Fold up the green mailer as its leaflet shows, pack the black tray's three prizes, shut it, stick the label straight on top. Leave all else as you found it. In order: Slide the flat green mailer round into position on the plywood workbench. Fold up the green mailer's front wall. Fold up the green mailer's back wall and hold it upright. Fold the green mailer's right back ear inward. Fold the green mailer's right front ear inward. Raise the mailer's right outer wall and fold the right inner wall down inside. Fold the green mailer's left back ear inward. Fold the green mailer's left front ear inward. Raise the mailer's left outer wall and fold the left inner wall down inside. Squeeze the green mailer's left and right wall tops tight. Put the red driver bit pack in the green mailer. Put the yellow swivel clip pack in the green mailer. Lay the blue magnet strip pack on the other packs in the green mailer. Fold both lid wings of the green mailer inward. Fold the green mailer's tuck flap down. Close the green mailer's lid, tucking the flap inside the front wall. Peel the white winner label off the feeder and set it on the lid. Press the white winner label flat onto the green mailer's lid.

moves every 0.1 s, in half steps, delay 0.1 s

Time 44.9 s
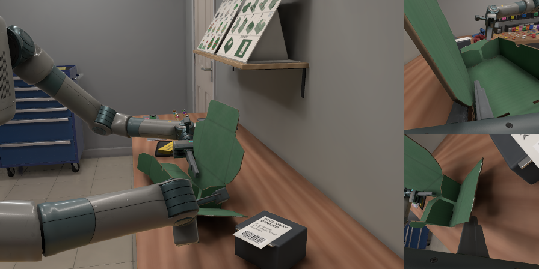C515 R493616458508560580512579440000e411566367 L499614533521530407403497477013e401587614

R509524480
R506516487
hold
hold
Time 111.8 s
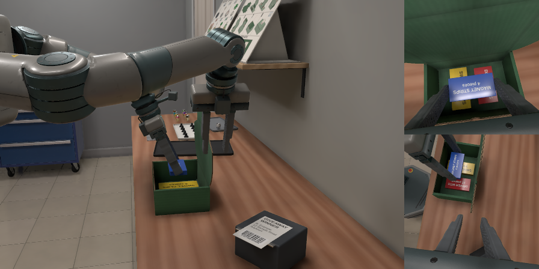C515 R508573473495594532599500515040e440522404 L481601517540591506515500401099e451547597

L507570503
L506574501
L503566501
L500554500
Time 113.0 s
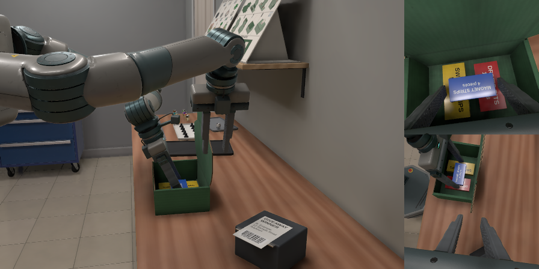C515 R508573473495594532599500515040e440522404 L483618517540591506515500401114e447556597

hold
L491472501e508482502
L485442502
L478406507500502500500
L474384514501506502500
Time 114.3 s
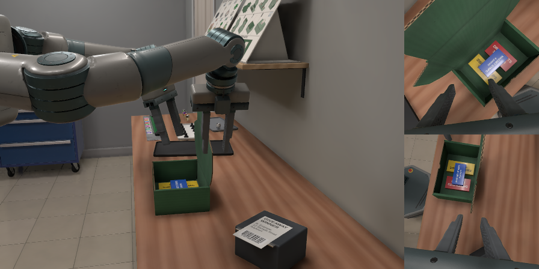C515 R508573473495594532599500515040e440522404 L477585542525597495450509414074e438530624

L512434613516592521500e450448553
L530428597516592521500
L560428557517592523500
L580434518516588521500
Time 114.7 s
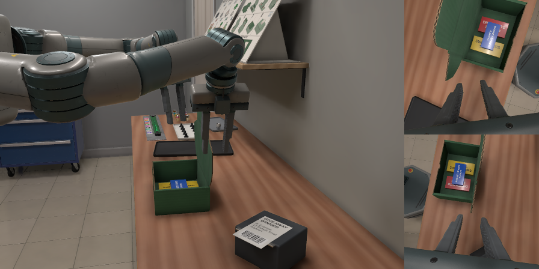C515 R508573473495594532599500515040e440522404 L480574560511599495414507450039e428520635

L585456484512568516500
L573478470509544511500
L548494475
hold
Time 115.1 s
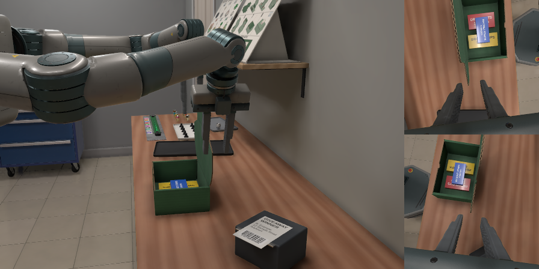C515 R508574473495594532599501515040e440522404 L493568559500600499401499484039e438517625

hold
hold
hold
hold
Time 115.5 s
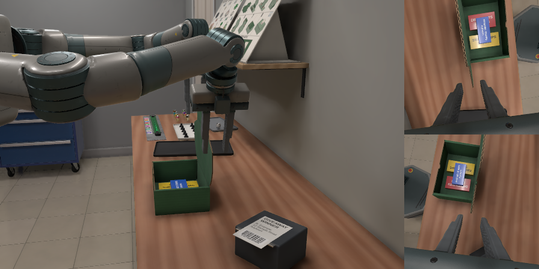C515 R508573473495594532599500515040e440522404 L495568558500600500401500486039e441517622

hold
hold
L498498497
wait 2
R497526507 L500514496
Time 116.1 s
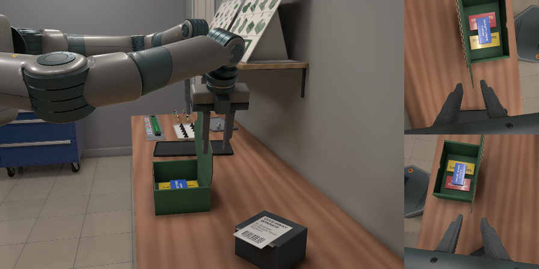C515 R508573473495594532599500515040e440522404 L495568558500600500401500486039e441517622

R496556517498500501500 L501532494501500502500
R494582525 L500550496
R494588528 L501558497
R492570521 L499550498
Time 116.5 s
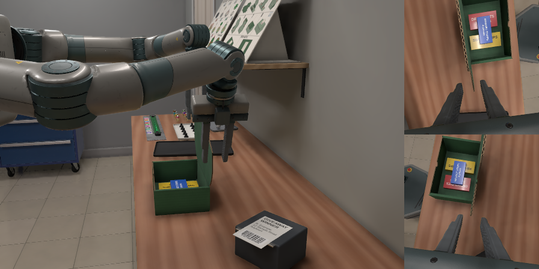C515 R507582476494595532599501515040e441526406 L496574557499600500401499486039e442519621

R491548515500500500460 L496536498500500500461
L496520498
R495510503
hold
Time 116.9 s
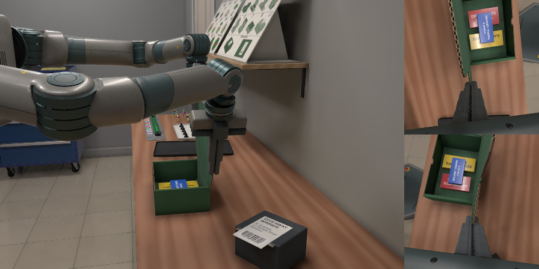C515 R507590478494595532599501515003e440531408 L496580557499600500401499486002e441522621

hold
hold
R496502500500504500500 L496502498500498500500
R487502499500520500500 L491502496500482500500
R477502498500540500500 L482502495500460500500
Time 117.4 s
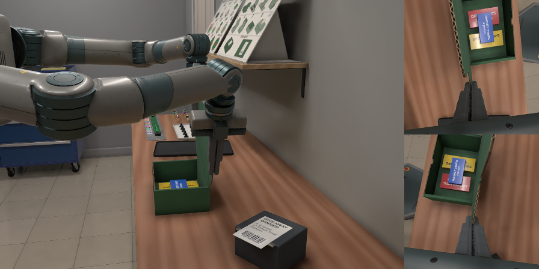C515 R507590478494595532599501514002e440531409 L496580557499600500401499485002e441522621

R463502502500566500500 L474502488500434500500
R454502505500584500500 L466502484502414499500e498504501
R449502513500598500500e474534448 L465502477502402499500e502502499
R447502521500604500500e480536468 L465502470500396500500e505502492
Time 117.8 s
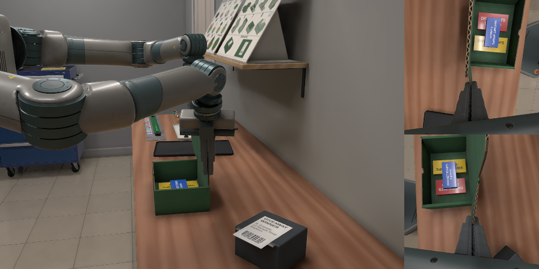C515 R503590478504595532599501485003e437533399 L492580556499600500409499458002e440523622

R449502528500606500500 L467502466500394500500
R454502536500608500500 L471502462500392500500
R457504541500608500500 L473502458500392500500
R463504547501608497500 L478502455499392498500
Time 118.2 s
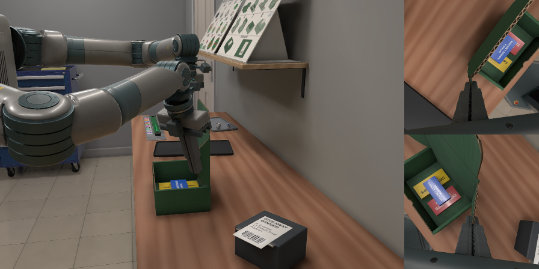C515 R495590482521595524575500434003e434537395 L488580552500600500447500415002e441523622

R471504547502604496500 L483504454499396498500
R476506541505588492500 L484506460498412494500
R480510532506568487500 L483508466499432487500
R480518517507542474500 L474516474500458474500
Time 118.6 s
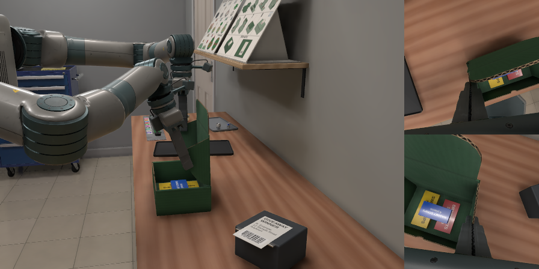C515 R490590489533594509528499404003e437540405 L485580546502600501501501400002e443524619

R477526505507522462500 L464524480503478463500
R476534496507508451500 L455532488505494452500e480520517
R475538494506500446500 L451538490509502447500e481528519
R480536494505498447500 L454540494507504448500
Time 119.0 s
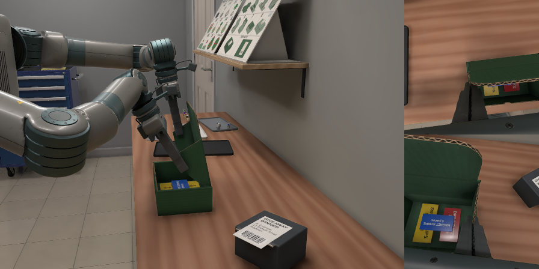C515 R487594491552585506510501401002e435547404 L481583543521598504519500402002e441526621

R482532495503496453500 L461536494507504455500
R486522497501496468500 L471526495505504471500
L481514496502502485500
hold
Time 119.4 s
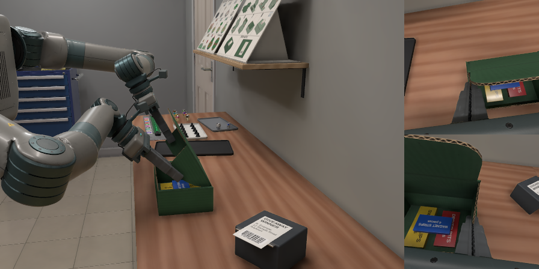C515 R484599490573567510513501401002e429557399 L475588542548588507516500401002e439532622

hold
R496498498
hold
L494502499499500503518
hold
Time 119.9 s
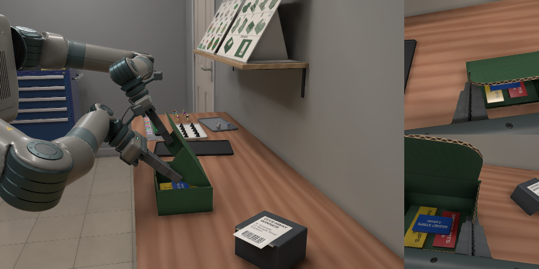C515 R484600490575565511513501401002e428558399 L475589542550586508516500401002e439533622

hold
L499498498500500500500
L496494498
L482468495
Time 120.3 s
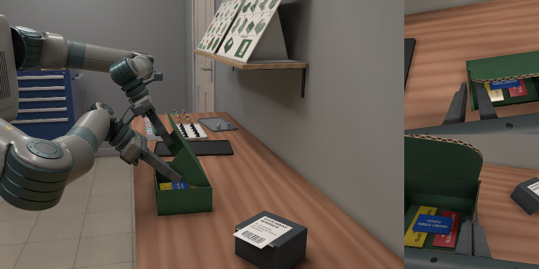C515 R484600490574566511513501401002e428558399 L474589542549587507516500401020e439533622

L466438495500504500500
L474422519507526507500
L492424550513552518500e444416573
L519430564518576524500e422410590
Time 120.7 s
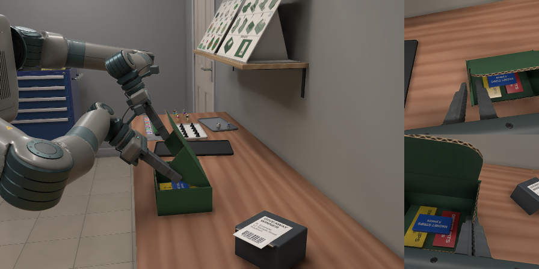C515 R484600490574566511514501401002e428558399 L471583542549587506512500401020e439530622

L541430554520588528500e437420568
L557428538520594528500e464438537
L565430506521602529500
Re501500502 L568432473523610533500e549450455
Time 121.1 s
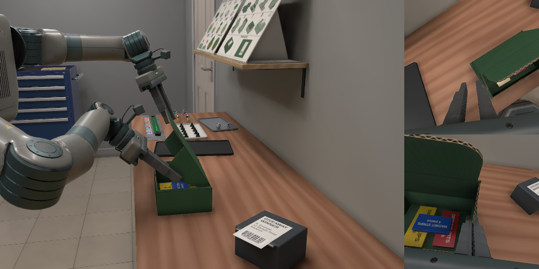C515 R484600491574566510513501401002e428558399 L476572552536593498469510406020e429517634

Re500498500 L560442438524616534532e586454415
L542458405524618534500e608460380
L522478385522608531500
L504494379519590526500
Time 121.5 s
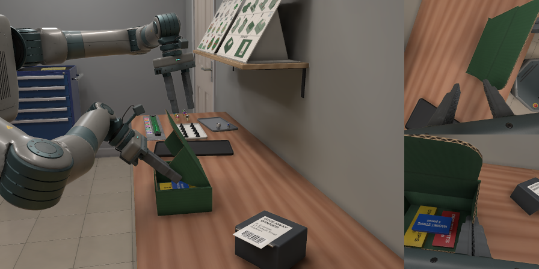C515 R484600490574566511514501401002e428558398 L486563545515599494419509442052e439509624

L487508393514566519500
L470518419
L459530450505518504500
L457540473
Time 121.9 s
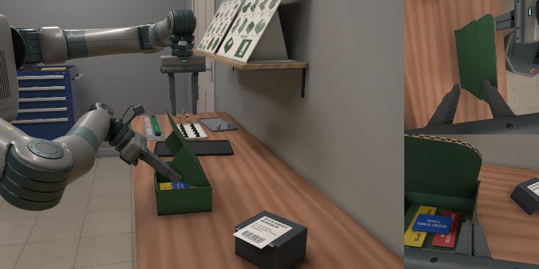C515 R484600490574566511514501401002e428558399 L486563528500600500402500481052e453508605

L463548486
L472556489
L486560492
L497558495
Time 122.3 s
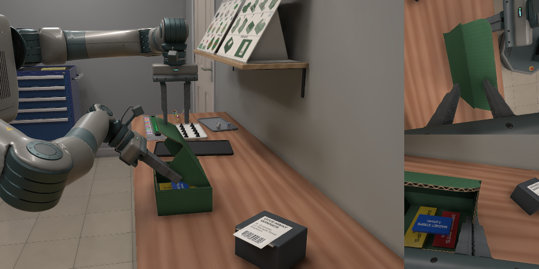C515 R484600490575565511513501401002e428559398 L480569525500600501401500484052e454511604

L506552498497498507500
L512546500495498522500
L512538500494498525500
L512524500496498512500
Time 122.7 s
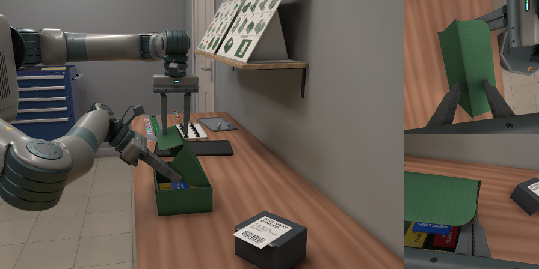C515 R484600490575566511513501401002e428558399 L480577524495600500401495485053e454516604

L507514500500498496490
L507506500501498483500e498494504
L504502500502498480482
L504502500502498480500
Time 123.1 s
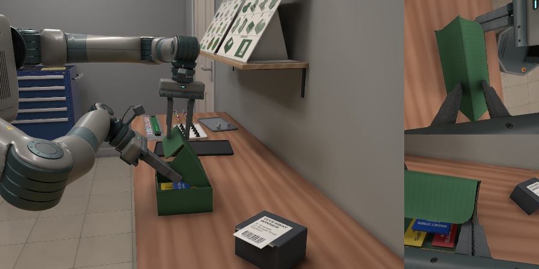C515 R484600490575566510513501401002e428558399 L481580524491600499402491485044e454517603

L502500499502498485500
hold
hold
hold
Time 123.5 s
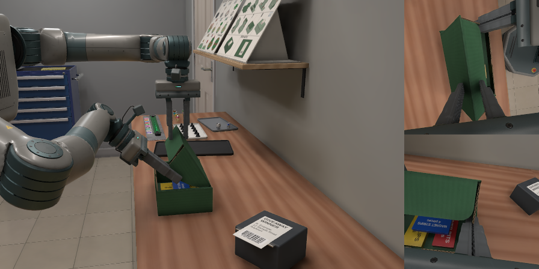C515 R484600490575566510513501401002e428558399 L482580524499600500401499484035e453516604

hold
R497498499500500500518
hold
hold
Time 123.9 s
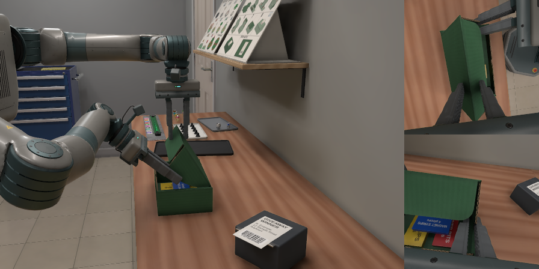C515 R484600490575566510513501401021e428558399 L482580524500600500401500484035e453516604

hold
R491498496e504494500
R472496494e507486496
R456492487e505482490
R450490477e500482481
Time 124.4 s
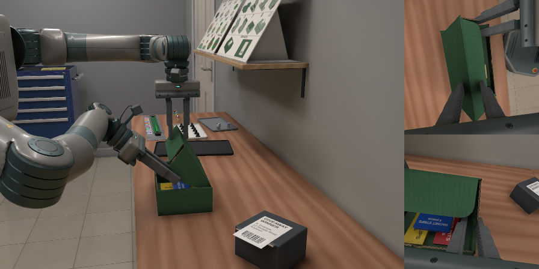C515 R482599490575566510513501401020e429557399 L482580524500600500401500484035e453516604

R463486452498500508500e495470458 L497506499502500492495
R490484417495500522500e490444424 L486516497504502476500
R512482384493500538500e484418399 L475528494507502462492
R521482364492498548500 L462542493508502450500
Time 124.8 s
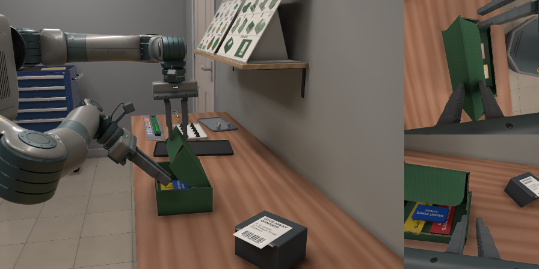C515 R477598482571570509513500401020e428553393 L481581524506600501401507485029e453516604

R513482378496498545500 L460548492510500444500
R506486420 L460552492509500443500
R502492461 L465552494507500444497
R500496488499500506500 L471550495506502449500
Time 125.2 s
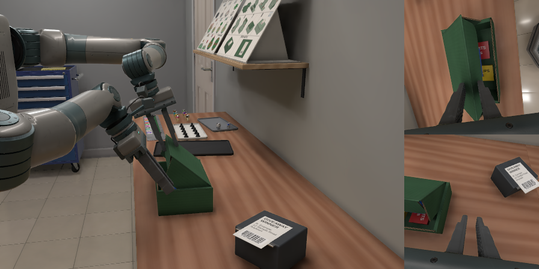C515 R480595464554584508514500401020e424540377 L476588523536593507408537486028e453520604

L476544496504502455500
L479538497504502462500e510548460
L483532496502500470500e512528459
L486524497502500477500e514510465
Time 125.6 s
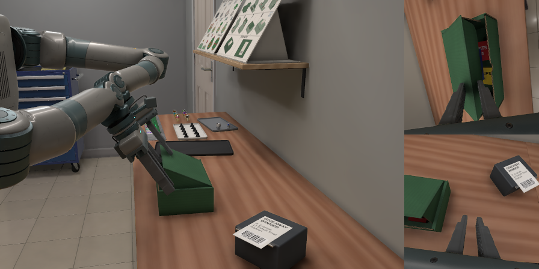C515 R480595464552585507514500401020e424539376 L472596523558581510420559489028e455530598

L489516497500500486500e510502475
hold
hold
R497498499
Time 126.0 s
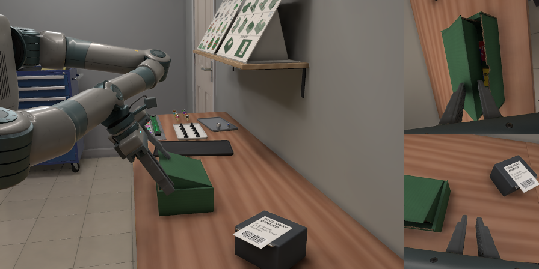C515 R480595464553585507514500401020e424539376 L471598523565575510425566489028e457531593

L497498499500500500500
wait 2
L498504501497500525520
L498506501495502548534
L493502500490502563500
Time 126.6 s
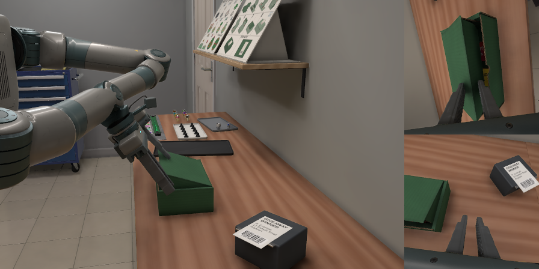C515 R480595463553585507514500401020e424539376 L471599523563577510424564489045e457530593

L483498496489500566518
L472496494489500561500
L469500491491500553500
L470514493492500536500
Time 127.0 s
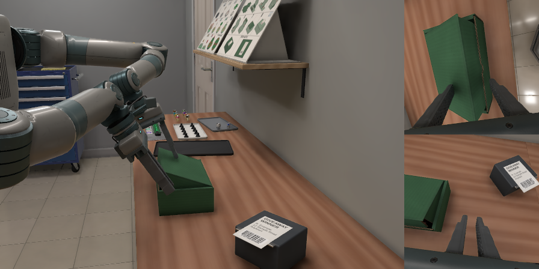C515 R480595464553585507514500401020e424539376 L469599523533594506407534487080e454523602

L475530494e495512508
L483542499
L488546500
L493538500
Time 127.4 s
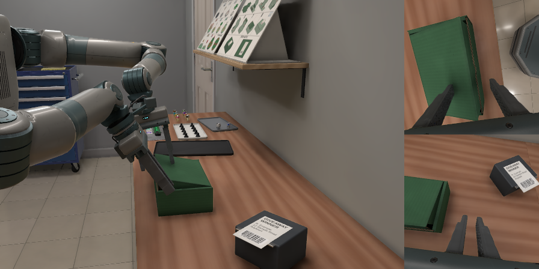C515 R480595464553585507514500401020e424539376 L466603522518598503403519486081e453524604

L496528500
L496518500
hold
hold
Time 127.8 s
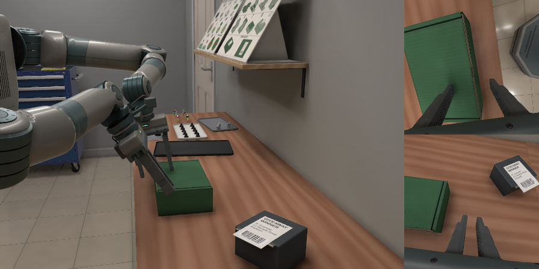C515 R480595464553585507514500401020e424539376 L465608522518598503403519486081e453527603

hold
hold
R507492474511504503514 L496480500
R518484446525508506500 L496458500
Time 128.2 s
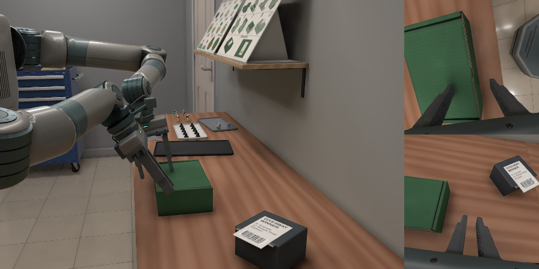C515 R480595464553585507514500401022e424539376 L465608522518598503403519486081e453527603

R531478407540514508500 L497426499
R539476381553518509500e390494378 L500408500501496502460
R548478366559522510500 L509422504499482503460
R554482360563522510500 L517452513496462505460e498470508
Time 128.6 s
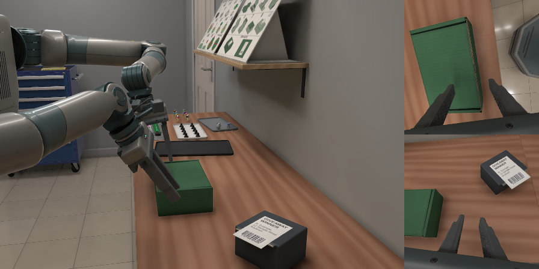C515 R485593450549584522506522403034e413539363 L465598522518598503403518485061e453522604

R560490363566522511500 L531478523493440504460
R567498363567524509500 L541490531492424505463
R577508371571526512500 L546494532492414505500
R585518380576530511500 L549496533492410505500
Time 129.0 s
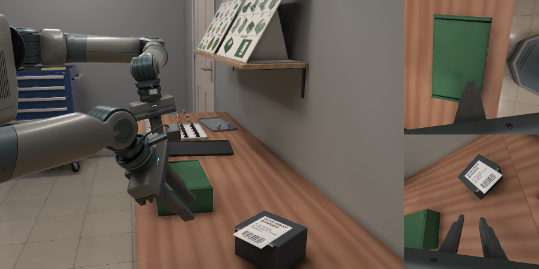C515 R494592428547576545492554417034e395539348 L470593525514599504412514454000e452519606

R593530408581532513500 L547496534493408507500
R595542440581532513500 L549496533492408505500
R584546480573528511500 L547494534492408505500e493500511
R568542507557522509500 L547494534492408505500
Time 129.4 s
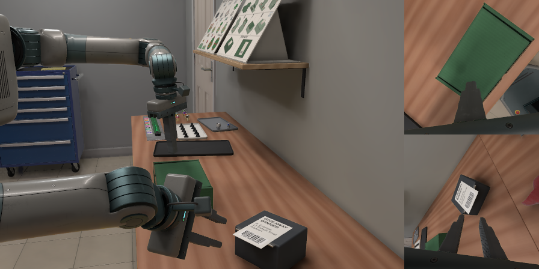C515 R509597414551555566475583450034e391550349 L478593530507600505445508417000e451520608

R542528518538514504500 L549492533490408506500
L545494531490410506500
L540494527492420505500
R499500506 L533494522495436503500
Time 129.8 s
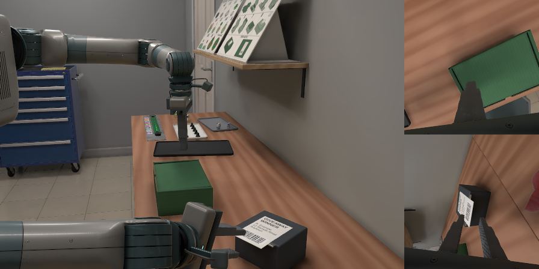C515 R517602415555542572469590470034e395561358 L486592535501600502492502400000e449520611

L521496515497458502500
L510498508
hold
hold
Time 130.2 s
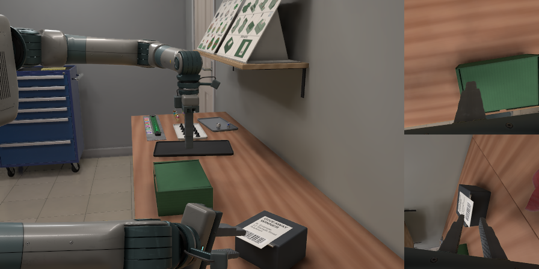C515 R517602415556542572469591471034e395562358 L490592537499600500516500401000e449521612

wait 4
L498498501
hold
R499496503 L499498503
hold
hold
R498498501
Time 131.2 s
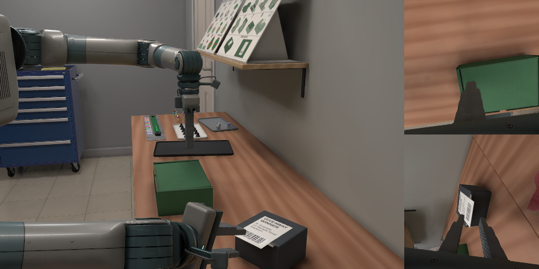C515 R517602416555542572469591471034e395562358 L490592538499600500516500401000e448521612

hold
R499500503
R509506514
R520514525
R532516536
R536514539
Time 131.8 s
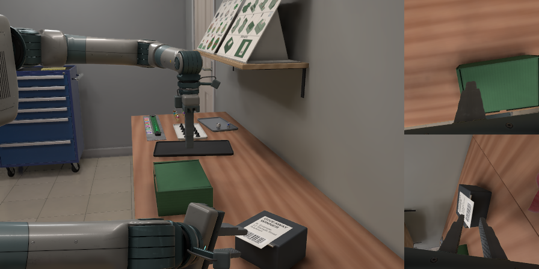C515 R518603417555542572469591471034e396562360 L490592538499600500516500401000e448521612

R531508535
R522504524
R513500513
hold
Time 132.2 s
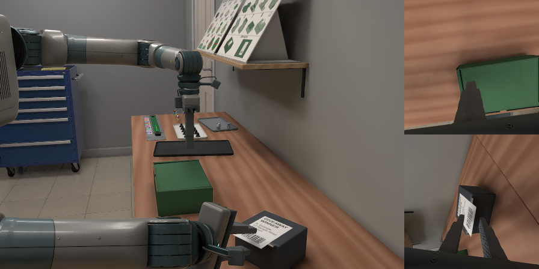C515 R524605422555542572469591471034e402563365 L490592538499600500516500401000e448521612

L497498499
hold
R498498501500500500466
hold
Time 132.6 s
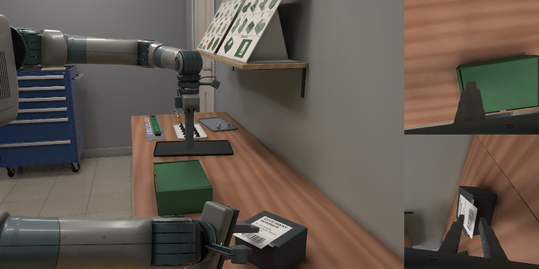C515 R525605423555542572469591471034e403563366 L490592538499600500516500401000e448521612

hold
hold
hold
hold
